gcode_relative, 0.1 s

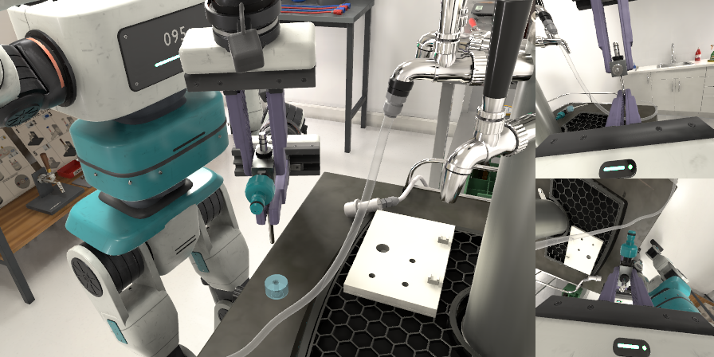R 417 -127 1131, -10 18 -98, -85 -52 -1, 26. L 422 -135 1063, 52 -86 -1, -86 -52 -1, 5. Base. Camera 729 -500 1417, -54 65 -54, 80 60 -7

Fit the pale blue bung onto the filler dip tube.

T1 G91 G1 X0.0 Y0.0 Z0.0 A0.0 B0.0 C0.0 S0.0
T2 G91 G1 X0.1 Y0.1 Z2.7 A0.1 B-0.4 C0.0 S0.0
